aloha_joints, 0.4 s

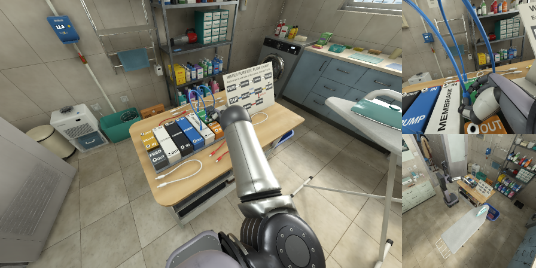R joints 102 19 -34 63 -59 67 121, 634 -346 855, 39 77 -50, 90 -42 5, 4, tips 15 27 90, 15 49 92, 6 38 53, -8 35 48. Torso joints 704. Base. Head -28 48. Camera 119 -39 1375, 59 -32 -74, -47 -88 0
[1.781, 0.331, -0.588, 1.096, -1.026, 1.175, 2.106, 0.05, 0.015, 0.027, 0.090, 0.015, 0.049, 0.092, 0.006, 0.038, 0.053, -0.008, 0.035, 0.048, 0.704, 0.000, 0.000, 0.000, -0.494, 0.836]

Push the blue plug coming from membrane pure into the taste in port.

[1.746, 0.351, -0.554, 1.085, -0.967, 1.191, 1.997, 0.00, 0.019, 0.053, 0.072, 0.021, 0.025, 0.072, 0.006, 0.038, 0.053, -0.008, 0.035, 0.048, 0.703, 0.000, 0.000, 0.000, -0.492, 0.836]
